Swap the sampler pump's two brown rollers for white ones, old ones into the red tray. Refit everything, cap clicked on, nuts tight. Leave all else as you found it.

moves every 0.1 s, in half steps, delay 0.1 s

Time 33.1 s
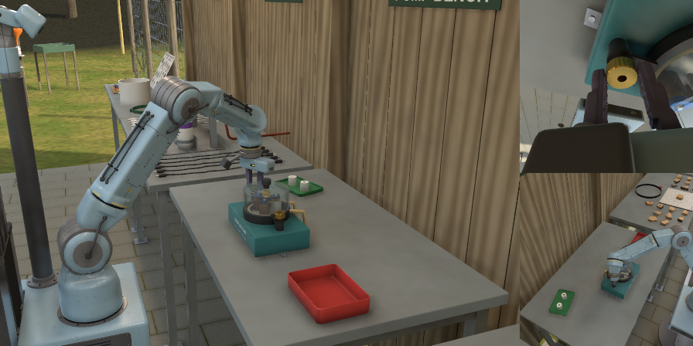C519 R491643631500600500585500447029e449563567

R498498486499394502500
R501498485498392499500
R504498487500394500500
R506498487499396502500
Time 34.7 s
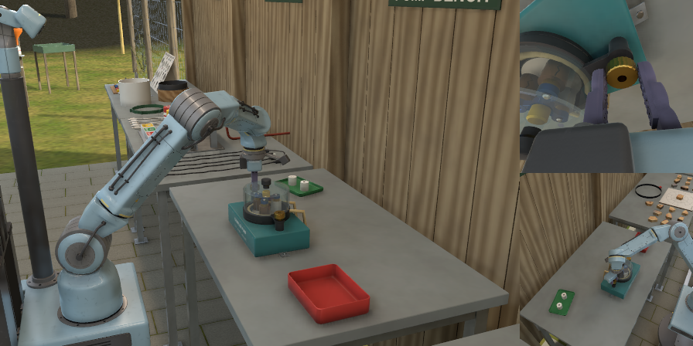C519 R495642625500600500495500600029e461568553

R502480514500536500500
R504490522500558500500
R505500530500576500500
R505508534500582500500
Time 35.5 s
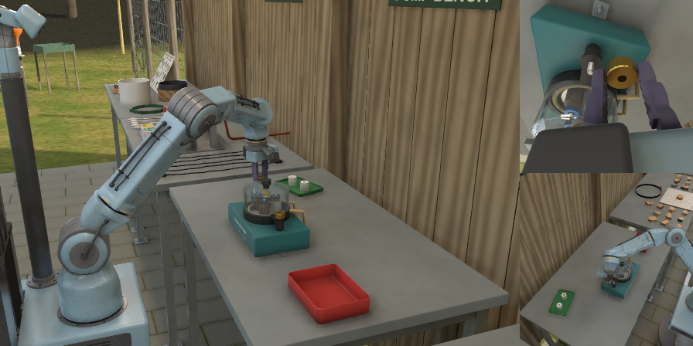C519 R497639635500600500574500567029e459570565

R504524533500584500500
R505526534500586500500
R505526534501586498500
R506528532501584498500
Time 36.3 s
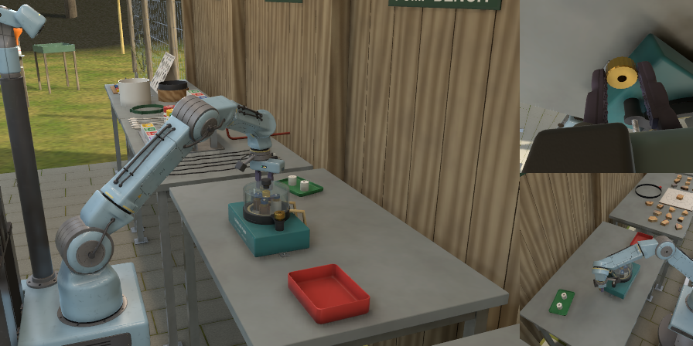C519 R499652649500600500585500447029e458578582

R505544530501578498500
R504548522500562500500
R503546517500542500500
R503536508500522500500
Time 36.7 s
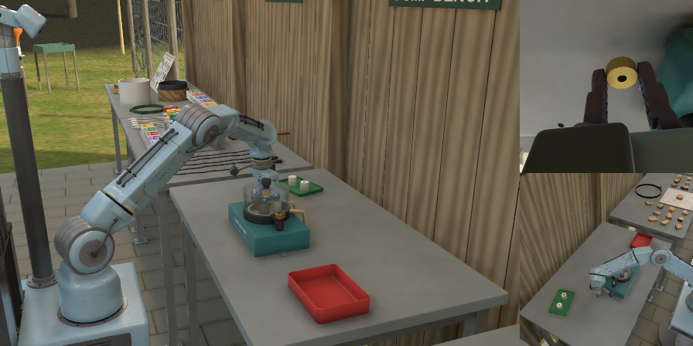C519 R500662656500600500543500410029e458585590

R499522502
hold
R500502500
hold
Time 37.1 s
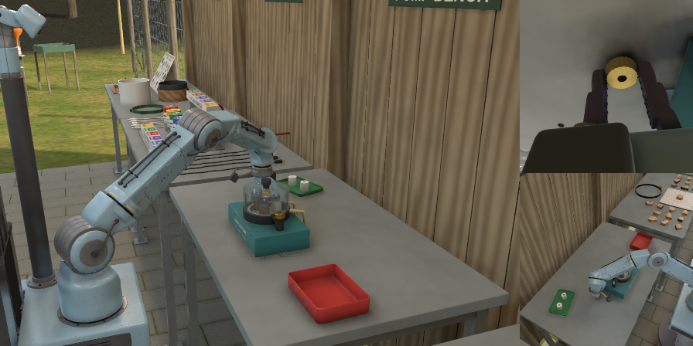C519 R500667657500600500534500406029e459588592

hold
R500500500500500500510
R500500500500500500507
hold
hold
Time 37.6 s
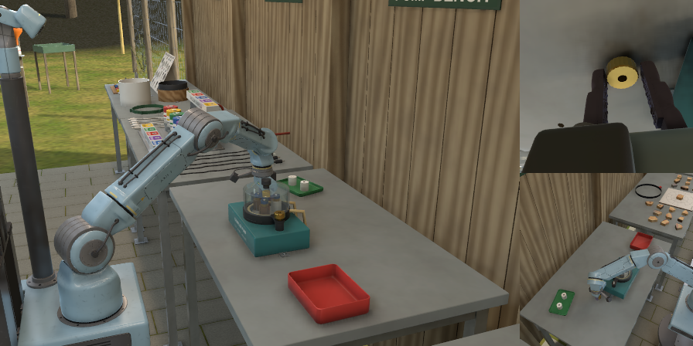C519 R500667657500600500534500406036e459588592

hold
R499498502
R498494504
R498476504
R500454500500504500500
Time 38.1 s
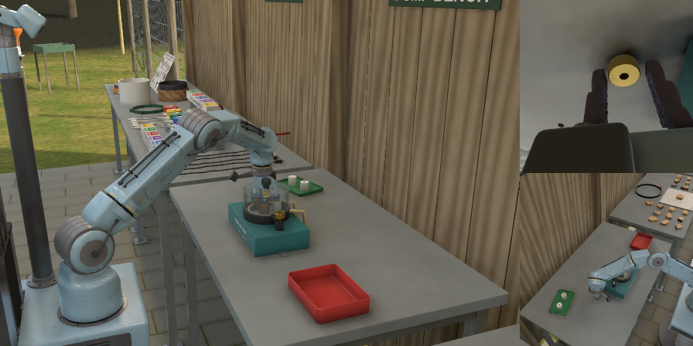C519 R500666657500600500534500406036e459588592

R502428487500514500500
R504412475500524500500
R508404457500540500500
R510408445500556500500
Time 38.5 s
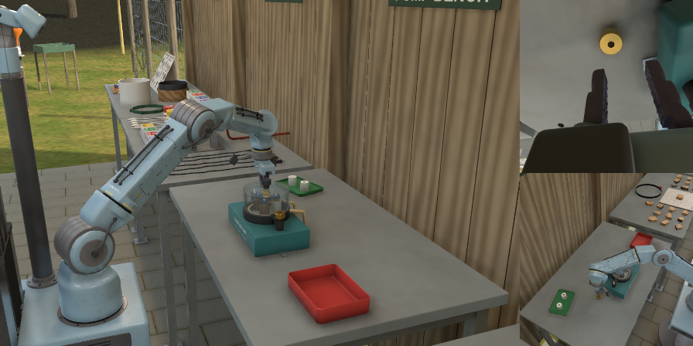C519 R501650654500600500521500402036e455581589

R512418432500568500500
R513426426500574500500
R515434416500582500500
R516442414500586500500e477456448
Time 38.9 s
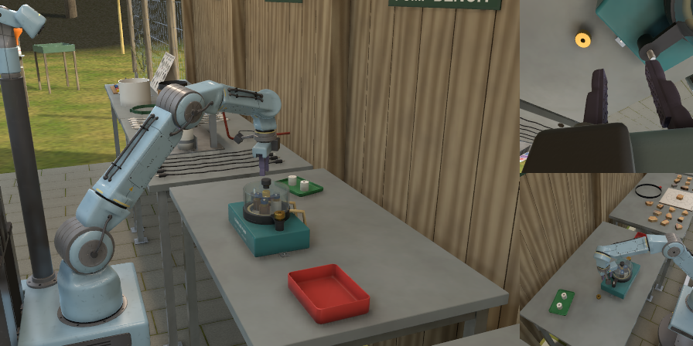C519 R503632639500600500469500405036e449569580

R516450410500590500500
R516458410501590503500
R515466411501590503500
R517472412500588500500
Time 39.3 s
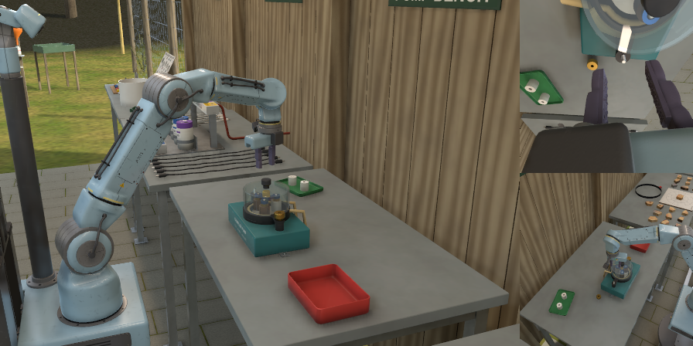C519 R507622619500600501416500445036e443560569

R515480411498590499500
R516488410500590500500
R518498411500590500500
R515506411500588500500
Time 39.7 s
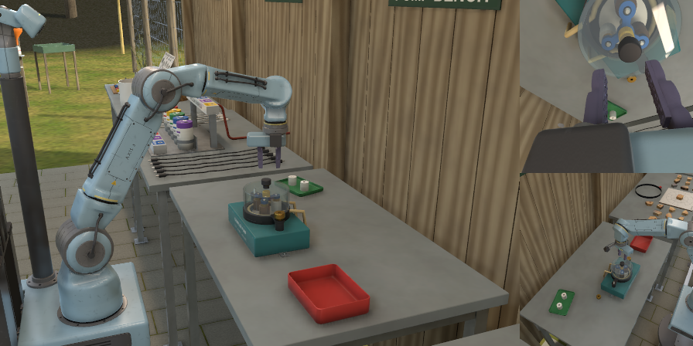C519 R510618599500600500401500510036e438555562

R516522414500588500500
R515540416500586500500
R513564433500568500500
R510580449500552500500
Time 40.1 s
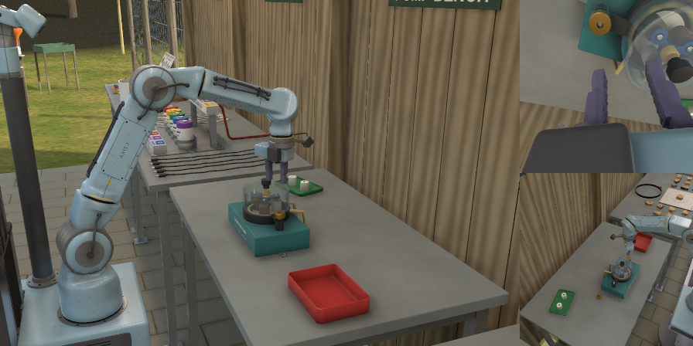C519 R514624581500600500426500568036e437553558

R504578473500528500500
R500566491500510500500
R499556497
R500544500500500500495
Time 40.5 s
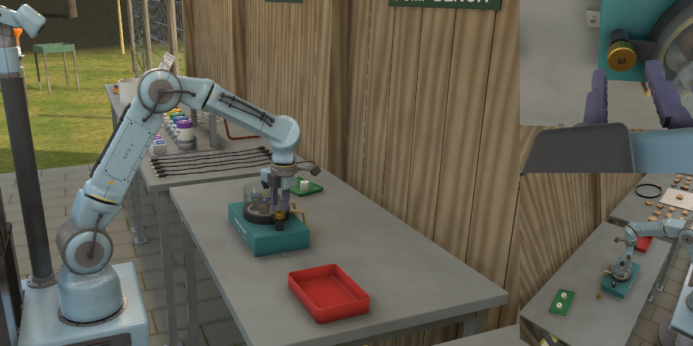C519 R515641576500600500440500580036e440555559

R499524502
R497506505500500500485
hold
hold
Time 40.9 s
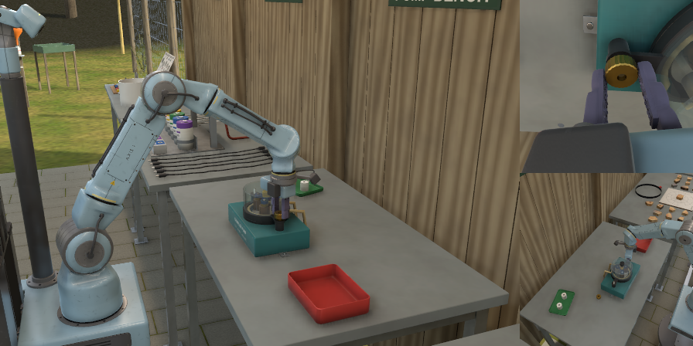C519 R514645576500600500441500580029e442557561

hold
hold
R500500500500498500490
hold
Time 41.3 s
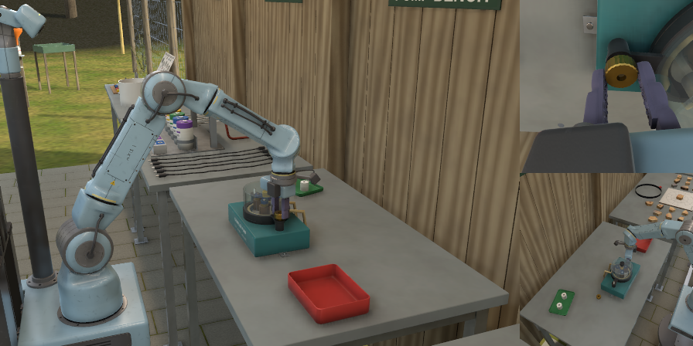C519 R514645576500600500441500580028e442557561

hold
R502500501500470500500
R503500504500436500500e508500479
R504500506500410500500
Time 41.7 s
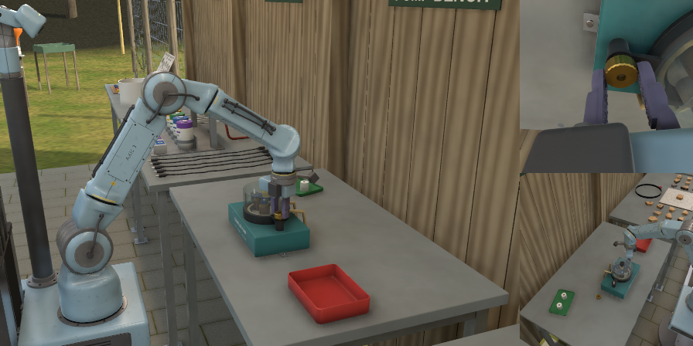C519 R515645577500600500429500570028e443557560

R503500508500394500500
R502500510500388500500
R499500511500388500500
R497500510500386500500
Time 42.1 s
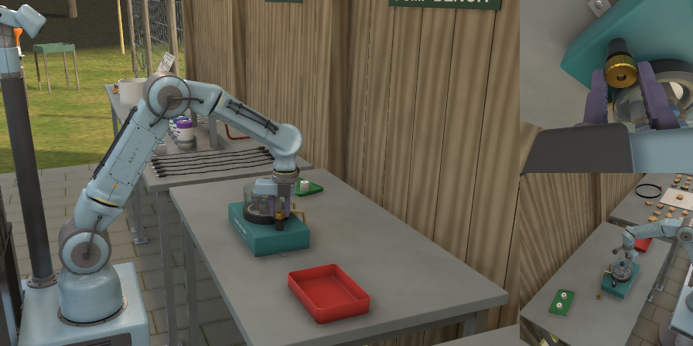C519 R515645580500600500400500500028e445557556

R496500509498386499500
R494500508498386499500
R492500507500386500500e507500472
R491500504500386500500e508500470
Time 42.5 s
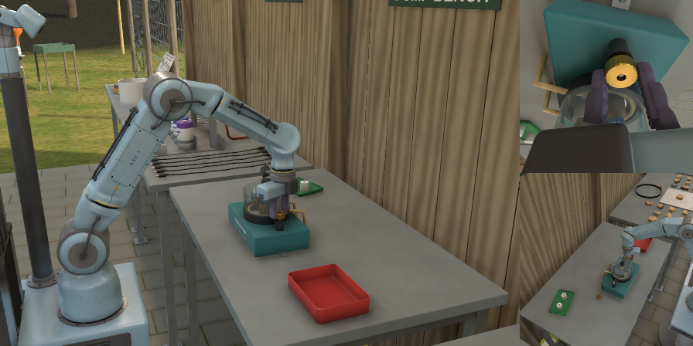C519 R514645582500600500434500425028e446557552

R490500502500386500500e504500473
R491500500500386500500e504500475
R490502497500386500500e504500475
R490502497500386500500e504498473
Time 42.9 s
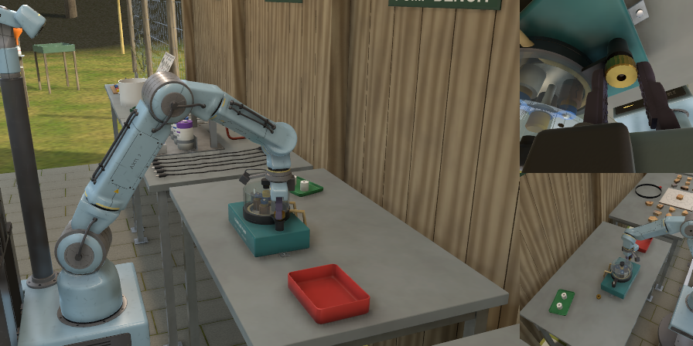C519 R511645582499600500512500401028e447557546

R492502494500386500500e503500472
R494502495500390500500e504502470
R495502493500392500500
R496502491500392500500
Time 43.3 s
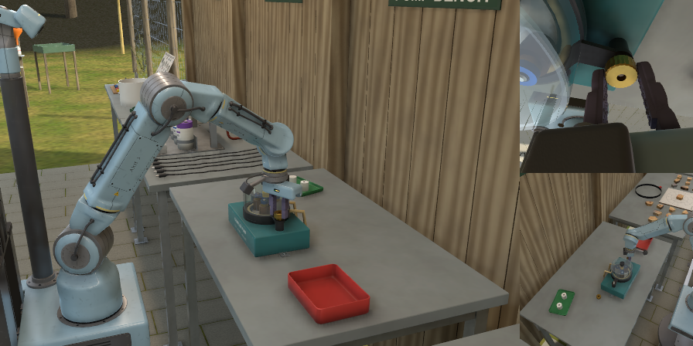C519 R508645581500600500581500441028e448557540

R498502490500390500500
R500502491502390501500
R502502492501388503500
R504502493501390503500
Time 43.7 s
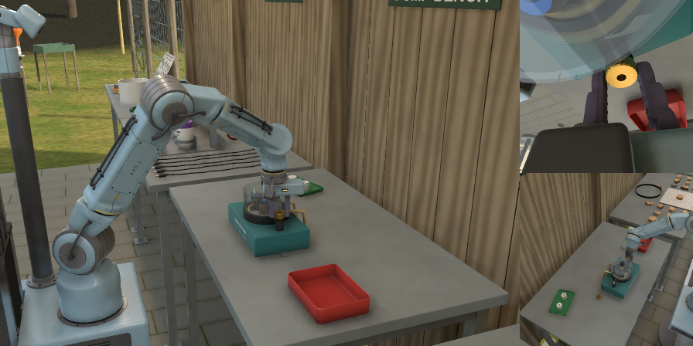C519 R508645578500600500598500518028e449558534

R505502494501392503500e520516465
R505502494501394503500e522518464
R506504496499404502500e521518472
R503504499499424502500
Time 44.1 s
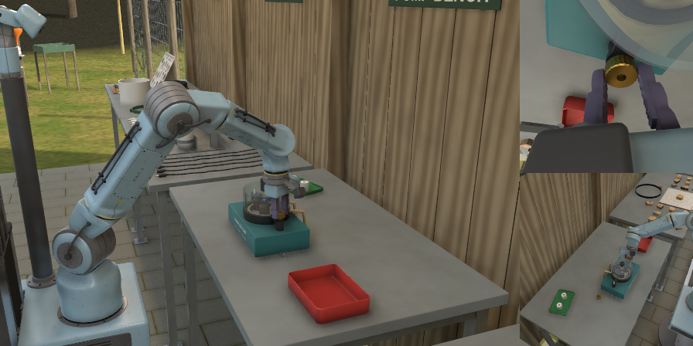C519 R510644576501600500557499582028e452560527

R500504500499450502510
R497504501499476502507
hold
hold
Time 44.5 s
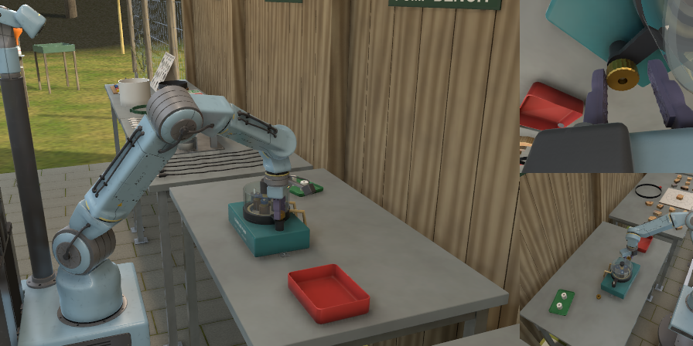C519 R510645575501600500530500595036e454562524

hold
hold
R496500500500530500500
R492500498500564500500
R489500504500586500500
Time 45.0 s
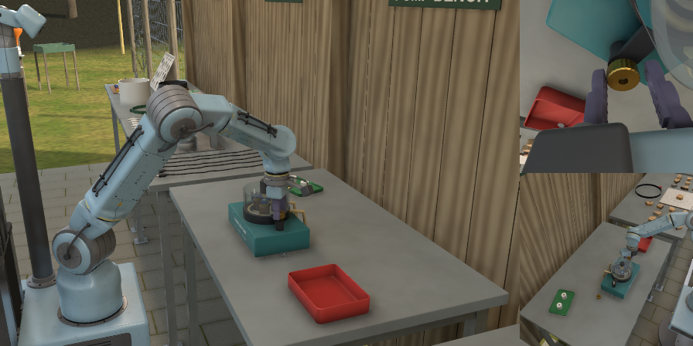C519 R510645575500600500544500590035e454562525

R489500508500596500500
R489498513501602498500
R493498514501606498500
R497500514500606500500
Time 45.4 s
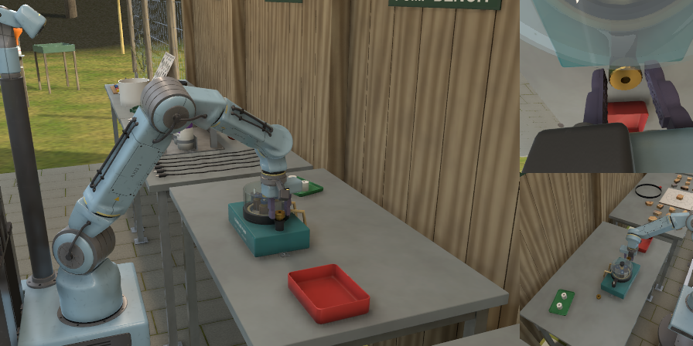C519 R508645577500600500593500537035e450558530

R499500515500608500500e496496527
R501498516501608498500
R506500514501608498500
R509500513500606500500
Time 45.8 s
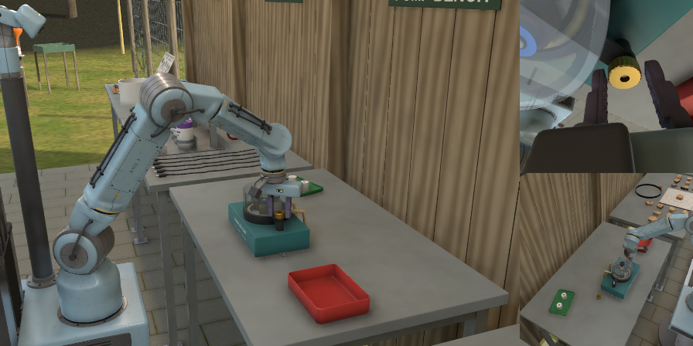C519 R508645580500600500591500458035e448557537

R512500513500608500500
R513500511500612500500
R515500505500612500500
R517500502500614500500
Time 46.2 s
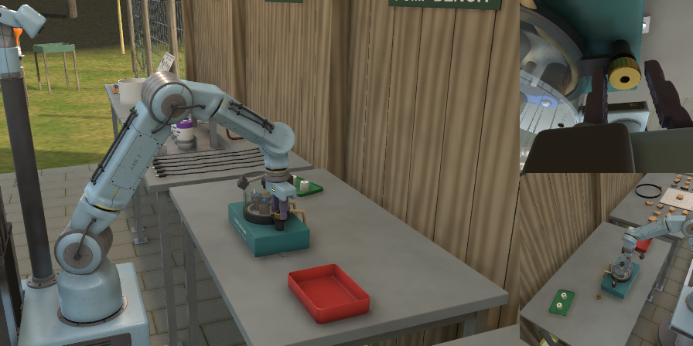C519 R510645583500600500531500405035e447557544

R518500500500614500500
R517500497500612500500
R515500492500610500500e501504516
R512500490500610500500e500502513
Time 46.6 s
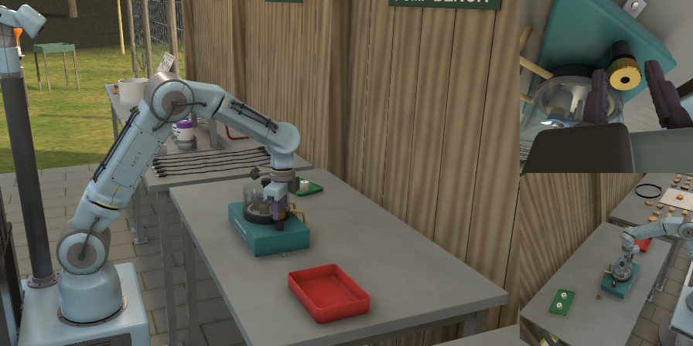C519 R514645582500600500449500414035e447557550

R511500487500612500500
R507500486500612500500
R504500482500612500500
R502498483500614500500
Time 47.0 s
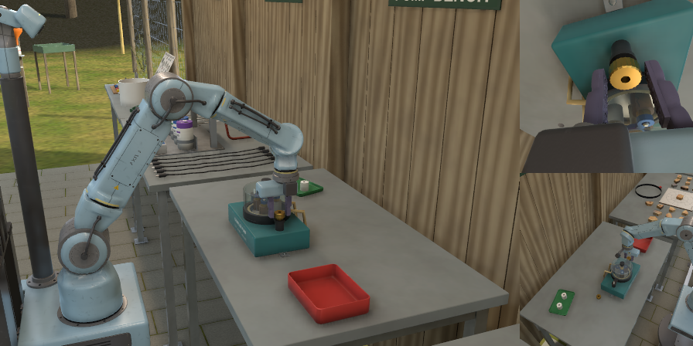C519 R516645580500600500402500481035e447558553

R497500483500612500500
R495500484500612500500
R493500487501602498500
R489500495501574498500
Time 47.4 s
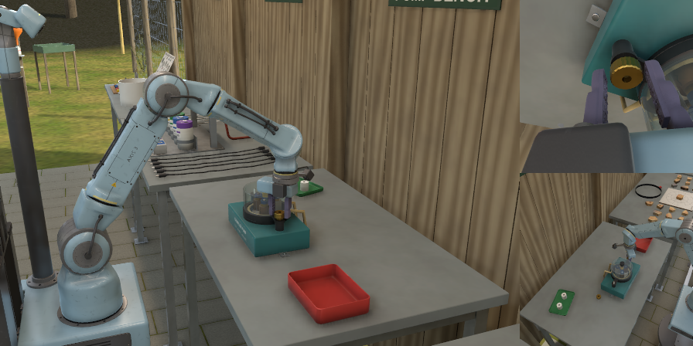C519 R515645576500600500420500560035e444557558

R491500500500546500485
R496500500
R500500500500504500500
hold
